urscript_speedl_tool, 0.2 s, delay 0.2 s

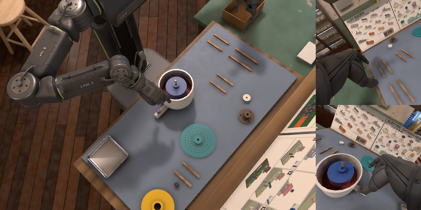R -82 897 397, 20 96 21, 72 0 -69, 42, tips 12 2 105, 12 77 105, 6 37 62, -8 34 55, -18 32 50. L 231 865 698, -20 96 -21, -73 -1 69, 35, tips 12 -7 104, 12 -71 105, 5 -37 62, -8 -34 56, -18 -33 50. Base. Camera 1904, -10 92 37, 99 11 0

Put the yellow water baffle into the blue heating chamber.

speedl(in_tool([0.006, 0.000, 0.001, 0.00, 0.00, 0.00]), a=5) # right
rq_move(122) # right
set_thumb([0.000, 0.000, 0.000]) # right
set_index([0.000, 0.000, 0.000]) # right
set_middle([0.000, 0.000, 0.000]) # right
set_ring([0.000, 0.000, 0.000]) # right
set_little([0.000, 0.000, 0.000]) # right
speedl(in_tool([-0.007, 0.000, -0.001, 0.00, 0.00, 0.00]), a=5) # left
rq_move(146) # left
set_thumb([0.000, 0.000, 0.000]) # left
set_index([0.000, 0.000, 0.000]) # left
set_middle([0.000, 0.000, 0.000]) # left
set_ring([0.000, 0.000, 0.000]) # left
set_little([0.000, 0.000, 0.000]) # left
set_base([0.000, -0.136, 0.00])
